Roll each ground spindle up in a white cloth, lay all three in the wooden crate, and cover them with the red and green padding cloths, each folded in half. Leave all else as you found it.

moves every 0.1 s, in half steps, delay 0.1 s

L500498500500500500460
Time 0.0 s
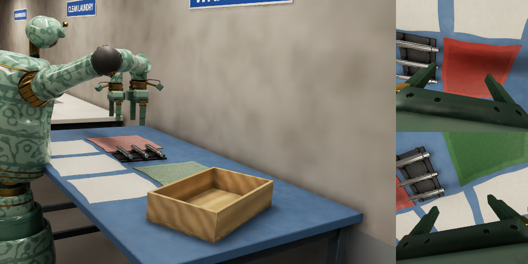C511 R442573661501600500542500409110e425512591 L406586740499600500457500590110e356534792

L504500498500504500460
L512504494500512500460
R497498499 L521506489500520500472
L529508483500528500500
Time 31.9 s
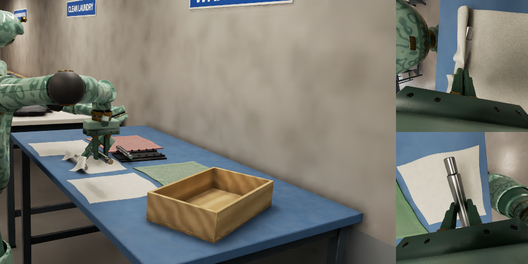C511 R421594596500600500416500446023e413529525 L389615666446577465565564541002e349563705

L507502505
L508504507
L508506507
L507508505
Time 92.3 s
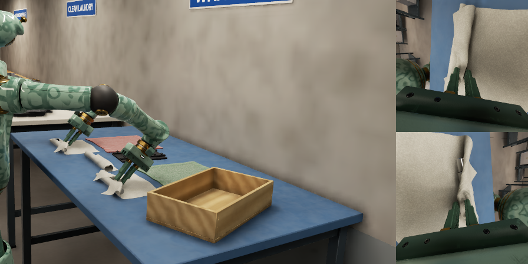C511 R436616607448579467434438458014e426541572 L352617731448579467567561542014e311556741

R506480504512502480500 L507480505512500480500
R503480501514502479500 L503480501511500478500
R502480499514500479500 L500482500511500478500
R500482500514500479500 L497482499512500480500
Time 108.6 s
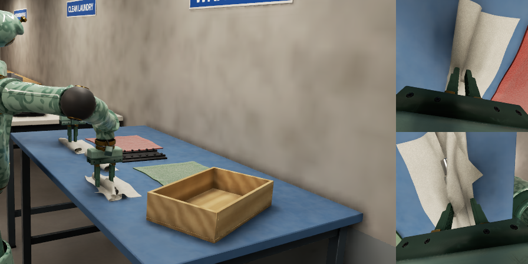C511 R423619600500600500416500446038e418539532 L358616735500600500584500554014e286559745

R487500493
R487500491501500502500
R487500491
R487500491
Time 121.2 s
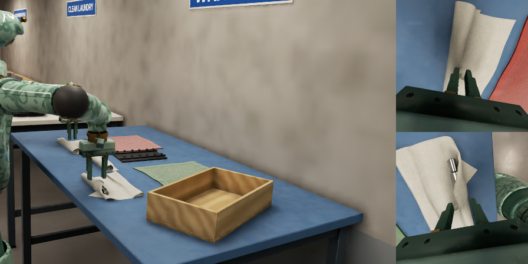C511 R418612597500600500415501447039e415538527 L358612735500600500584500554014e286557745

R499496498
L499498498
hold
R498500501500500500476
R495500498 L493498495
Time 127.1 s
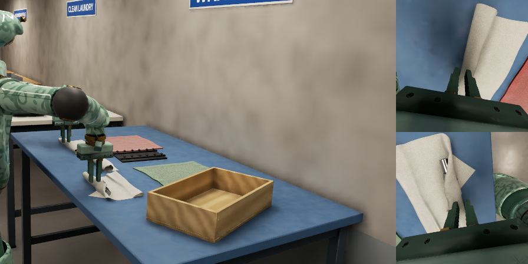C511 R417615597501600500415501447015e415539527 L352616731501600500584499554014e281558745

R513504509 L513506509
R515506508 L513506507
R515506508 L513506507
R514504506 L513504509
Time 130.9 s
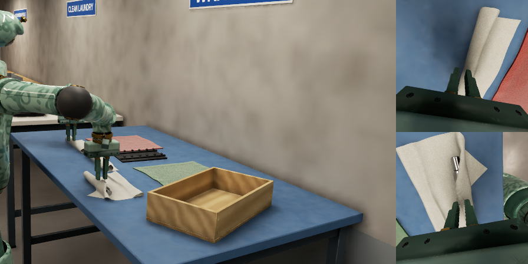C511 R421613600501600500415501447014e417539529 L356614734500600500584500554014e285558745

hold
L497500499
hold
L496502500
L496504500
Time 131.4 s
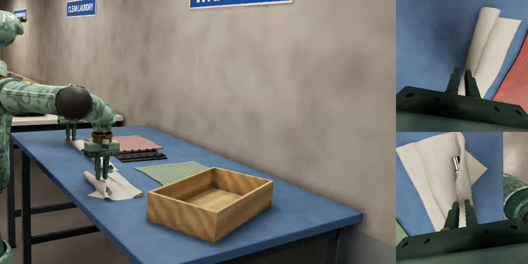C511 R421613600501600500415501447014e417539529 L356615734500600500584500554014e284558745

L497506499
L499506498
L499504498
L500504500
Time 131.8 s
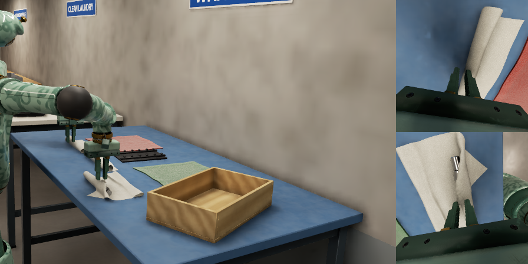C511 R422613600501600500415501447014e417539529 L356616734500600500584500554014e284559745

L498504501
L500504500
L500500500
L500498500
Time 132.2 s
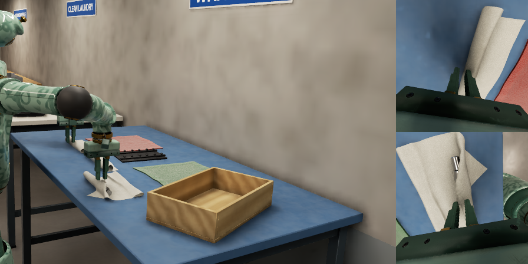C511 R421613599501600500415501447014e417539529 L356616734500600500584500554014e284559745

hold
hold
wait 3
L499502498
L500504500
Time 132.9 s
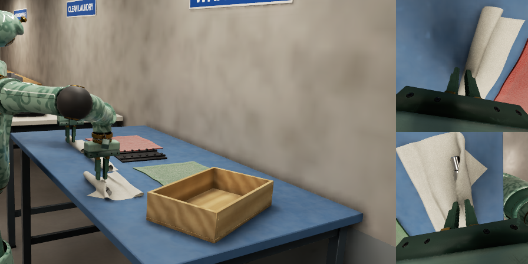C511 R421613600501600500415501447014e417539529 L356616734500600500584500554014e284559745

L506504504
L511504508
L513504509
L514504511
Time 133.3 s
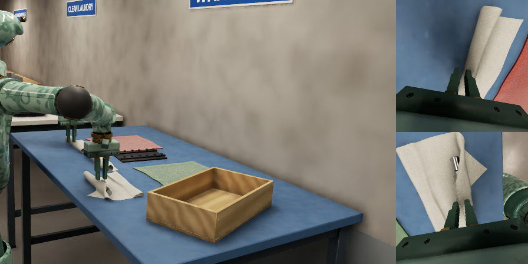C511 R421613599501600500415501447014e417539529 L357616735501600500584499554013e285559745

L514506511
L513506509
L513506507
L513506507
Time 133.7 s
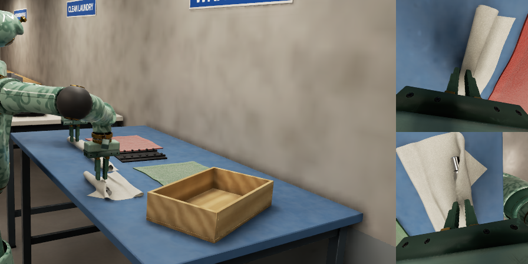C511 R421613599501600500415501447014e417539529 L360616737501600500584499554014e288559745

L513506509
L513506509
L513506509
L513504507
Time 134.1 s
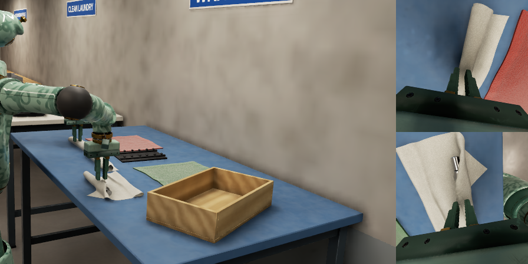C511 R421613599501600500415501447014e417539529 L363616739501600500584499554014e291560745

L513504509
L513504509
L513502509
L513502509
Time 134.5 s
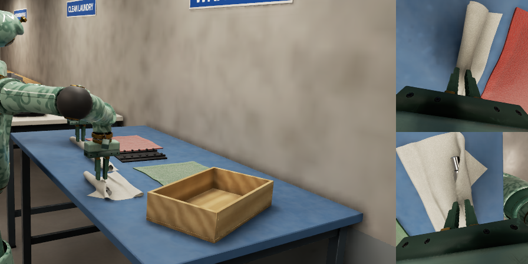C511 R422613600501600500415501447014e417539529 L366616740500600500584500554014e294560744

L513502509
L513504509
L513506509
L513506509
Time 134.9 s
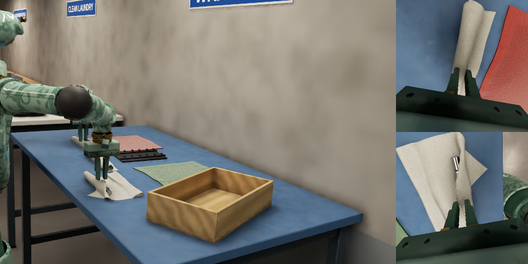C511 R421613599501600500415501447014e417539529 L369616742500600500584500554014e297560744

L513506509
L513508507
hold
L503506501
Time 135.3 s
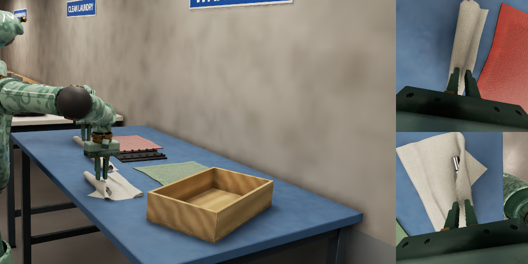C511 R421613599501600500415501447014e417539529 L372616744500600500584500554014e299560743

hold
hold
hold
R494498496
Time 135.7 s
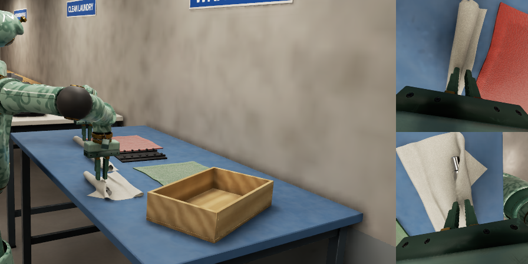C511 R421613599501600500415501447014e417539529 L372616744500600500584500554014e299560743

R489498492
R484498486
R480498483
R478498484
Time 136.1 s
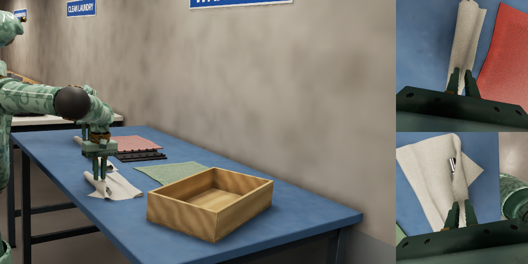C511 R419613597501600501415501447014e415539527 L372616744500600500584500554014e299560743

R481500485499500503500
R486504489
R492506493
hold
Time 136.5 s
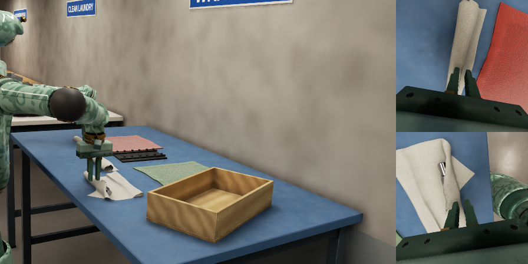C511 R416613595500600500415500447014e414540524 L372616744500600500584500554014e299560743

hold
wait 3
R501500502
hold
hold
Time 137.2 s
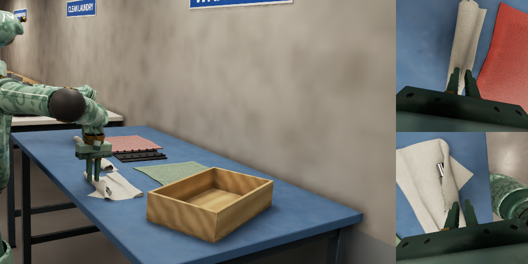C511 R416614595500600500416500447014e414540524 L372616744500600500584500554014e299560743

hold
R498500501
R497502499499500498500
R497506499
R497506499
R500506500
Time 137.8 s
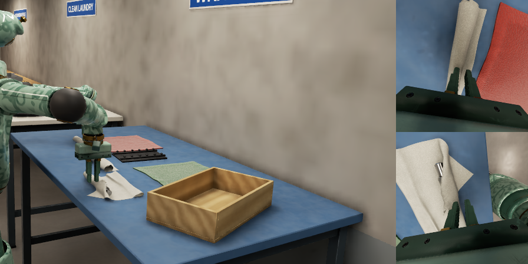C511 R415614594501600500416500447014e414540525 L372616744500600500584500554014e299560743

R500506500
R500506500
R500506500
hold
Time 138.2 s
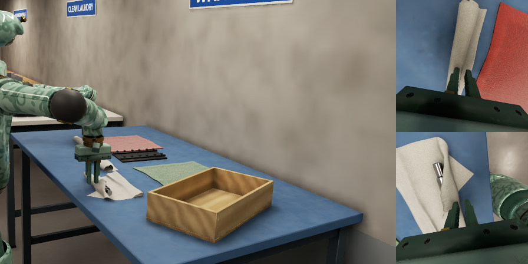C511 R415616594500600500415500447014e414541525 L372616744500600500584500554014e299560743

hold
hold
hold
R501496502
R501492502
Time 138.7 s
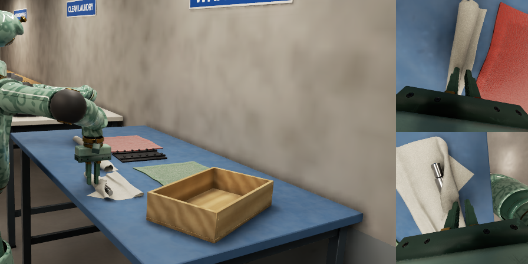C511 R415616594500600500415500447014e414541525 L372616744500600500584500554014e299560743

R500488500
R500486500501500502500
R504490503
R506496504
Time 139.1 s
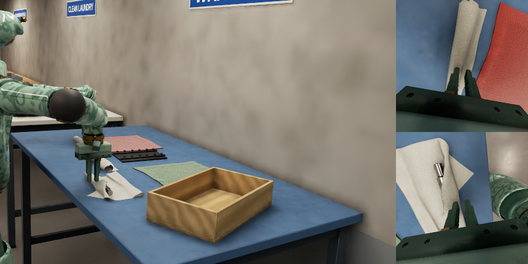C511 R416613595500600500415500447014e414540524 L372616744500600500584500554014e299560743

R506498504
R505500504
hold
hold
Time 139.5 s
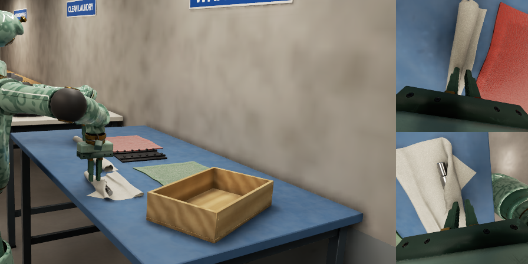C511 R417613595500600500416500446014e414540525 L372616744500600500584500554014e299560743

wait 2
R500502500
R500506500
R500506500
R500506500
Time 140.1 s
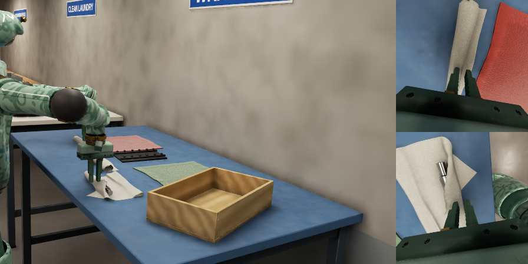C511 R417614595500600500415500447014e414540525 L372616744500600500584500554014e299560743

R500506500
R500506500
R500500500 L500500500
hold
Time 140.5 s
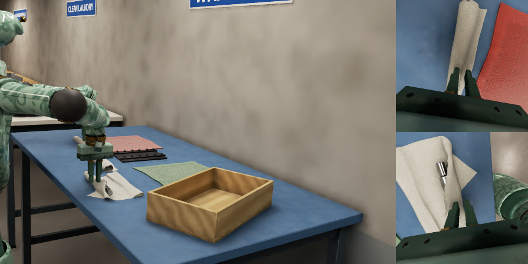C511 R416615595500600500415500447014e414540525 L372616744500600500584500554014e299560743

hold
hold
hold
hold
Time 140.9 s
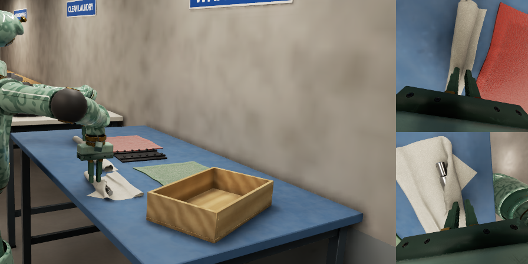C511 R417615595500600500415500447014e414540525 L372616744500600500584500554014e299560743

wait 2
R503502501
R509502504
R513502507
R513502509
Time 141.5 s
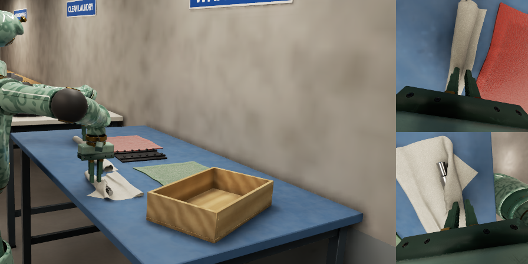C511 R418615596500600500415500447014e415540526 L372616744500600500584500554014e299560743

R513502509
R513504509
R513504509
R513502509
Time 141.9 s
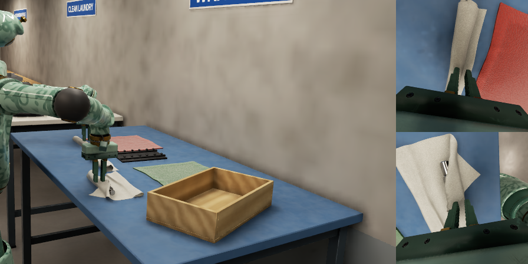C511 R421614598500600500415500447014e416540528 L372616744500600500584500554014e299560743

R513504509
R515504508
R513504507
R513504507
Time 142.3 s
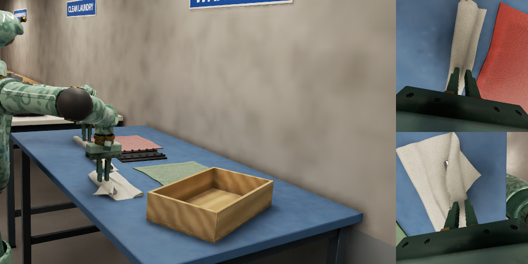C511 R424615600500600500415500447014e417540530 L372616744500600500584500554014e299560743

R513502509
R514500511
R516502510
R515502508
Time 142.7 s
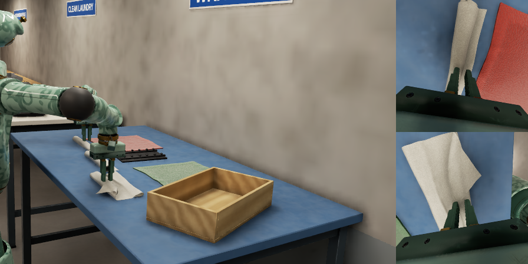C511 R426614602500600500415500447014e418540532 L372616744500600500584500554014e299560743

R513504509
R513504509
R513502509
R513502509
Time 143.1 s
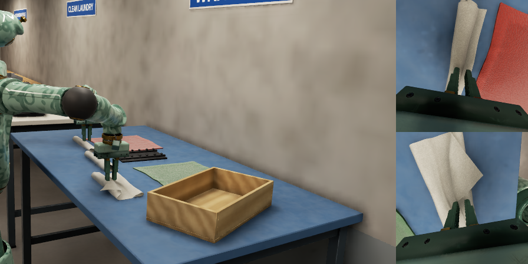C511 R429614604500600500415500447014e419540535 L372616744500600500584500554014e299560743

R513504509
R513504509
R513506507
R515506508
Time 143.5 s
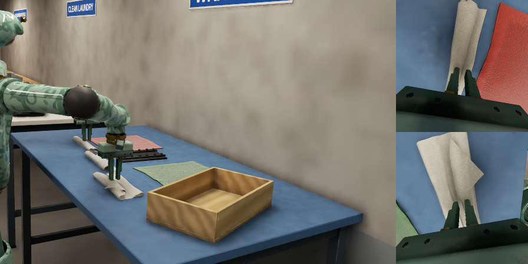C511 R432614605500600500415500447014e420540537 L372616744500600500584500554014e299560743

R512506505
hold
R500502500
hold
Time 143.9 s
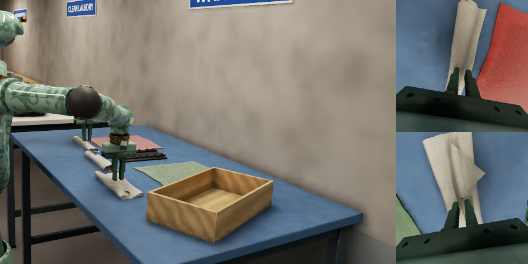C511 R434615607500600500416500447014e421540538 L372616744500600500584500554014e299560743

hold
hold
hold
hold
R499492498
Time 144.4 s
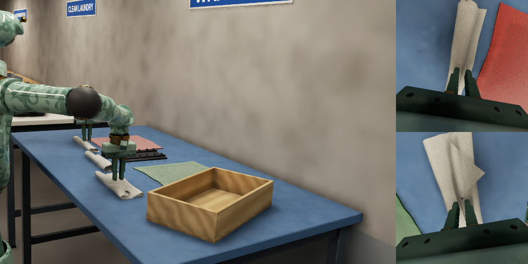C511 R434615607500600500416500447014e421540538 L372616744500600500584500554014e299560743

R494486496
R471486483
R449494470
R457504473
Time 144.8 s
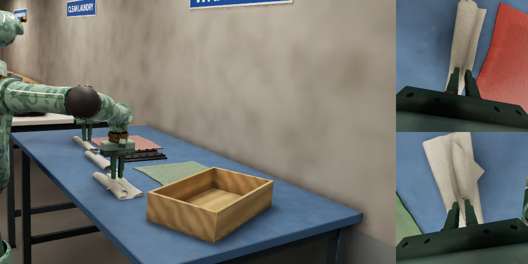C511 R431613604500600500415500447014e419539534 L372616744500600500584500554014e299560743

R477512485
R493512495
hold
R500502500
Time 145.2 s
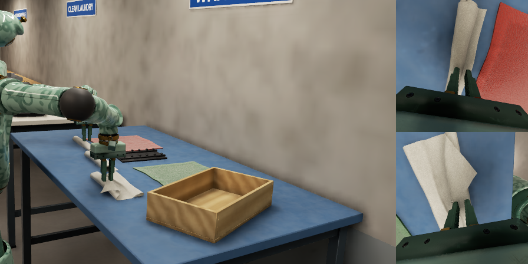C511 R426615601500600500415500447014e418540532 L372616744500600500584500554014e299560743

hold
hold
hold
hold
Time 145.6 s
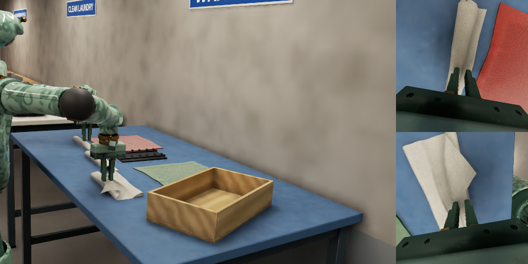C511 R426615601500600500415500447014e418540532 L372616744500600500584500554014e299560743

hold
hold
hold
hold
hold
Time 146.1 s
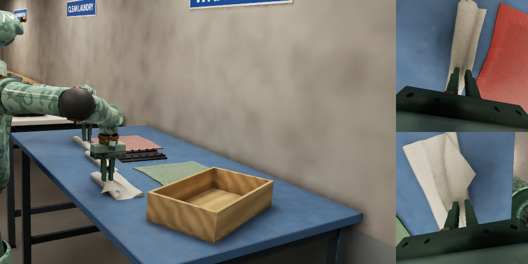C511 R426615601500600500415500447014e418540532 L372616744500600500584500554014e299560743

hold
hold
hold
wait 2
R496516497500500500530
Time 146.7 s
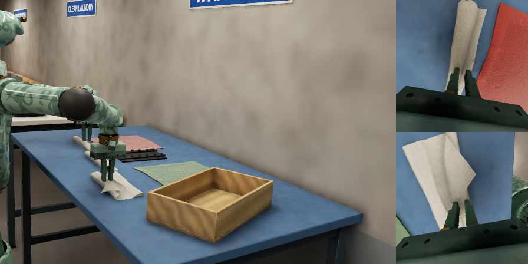C511 R426615601500600500415500447014e418540532 L372616744500600500584500554014e299560743

R493528495499500498500
R495526494503500492500
R497506499509500487500
R498496501514500479500
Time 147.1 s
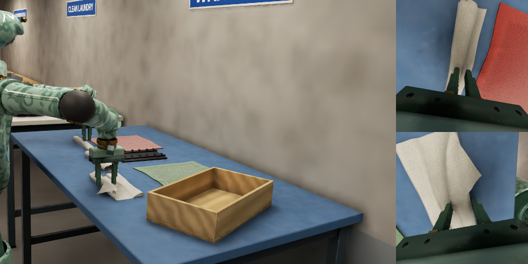C511 R425619601503600501416503447044e417542530 L372616744500600500584500554014e299560743

R500494500516500474500
R500494500517500471500
R500492500517500471500
R500492500519500472500
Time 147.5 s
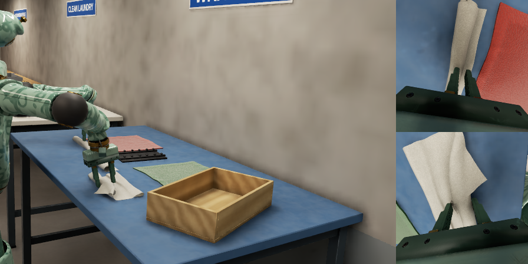C511 R425618601521597513418525448044e413544523 L372616744500600500584500554014e299560743

R500492500518500473500
R498494501512500480500
R498496501509500487500
R497498508508498489500e504482503
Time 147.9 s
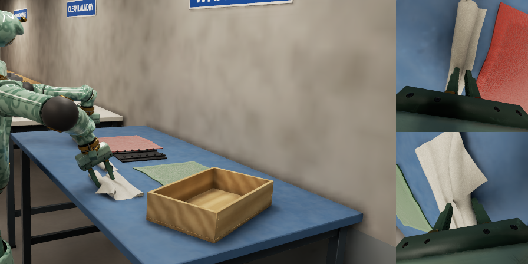C511 R425616601537590523424543452044e410545519 L372616744500600500584500554014e299560743

R495498512507498492500e519448524
R500494500505500493500e519424533
R503496489
R502498490499502498500
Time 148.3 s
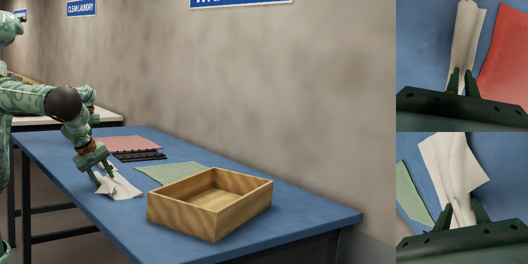C511 R425616601542586527427550453044e412535522 L372616744500600500584500554014e299560743

Re504494507
hold
hold
hold
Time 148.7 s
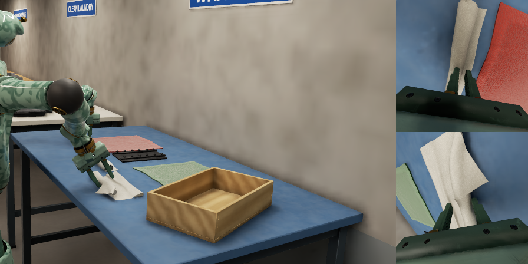C511 R425616601543586527427550454044e412534523 L372616744500600500584500554014e299560743

hold
hold
hold
R500500500
hold
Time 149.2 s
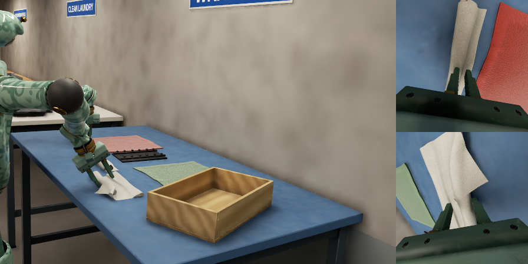C511 R425616601543586527427550454044e412534523 L372616744500600500584500554014e299560743

R502500499
hold
R500500500502500499500
hold
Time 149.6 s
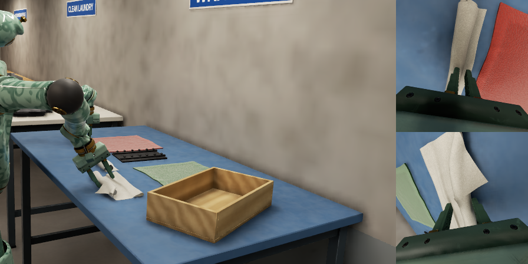C511 R426616601543586527427550454044e412534523 L372616744500600500584500554014e299560743

R500500500e497508495
Re497510495
Re500500500
hold
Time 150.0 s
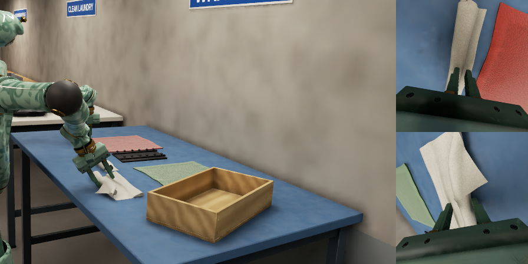C511 R426616601543586527427551454044e412535522 L372616744500600500584500554014e299560743

R501498502e498508496
Re496508493
R502500499501500502500e499496498
Re501486502
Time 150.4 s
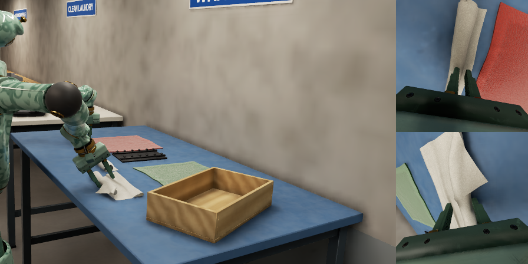C511 R426616601543586527427551454044e412535522 L372616744500600500584500554014e299560743

hold
hold
Re495520489
R500500500
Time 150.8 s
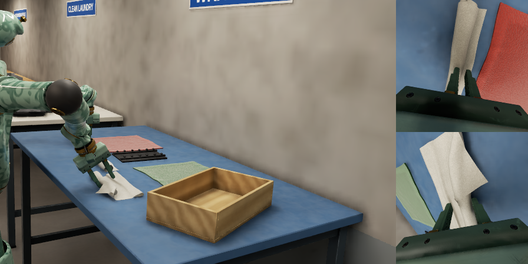C511 R426616601542586528427550454044e412536522 L372616744500600500584500554014e299560743

R502500499502500499500
hold
hold
hold
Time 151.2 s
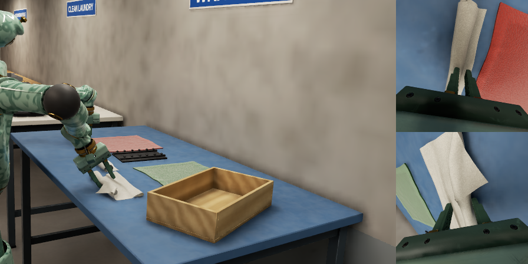C511 R426616601542586528427551454044e411537521 L372616744500600500584500554014e299560743

hold
R497500499
hold
hold
hold
